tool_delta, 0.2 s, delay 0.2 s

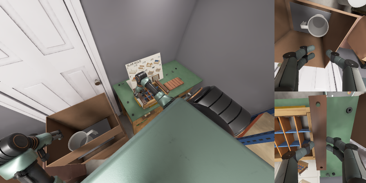R 24 713 484, -2 100 -1, -85 -2 -52, 28, tips 0 -23 145, 12 22 145, -12 22 145. L -443 544 85, -22 94 26, -76 0 -65, 28, tips 0 23 145, 12 -22 146, -12 -22 146. Base. Camera 1686, 0 80 60, 100 0 0

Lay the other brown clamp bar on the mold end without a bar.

R497493504500499499485t500519493i500485495m500485495 L500500500500500500499t500500500i500500500m500500500
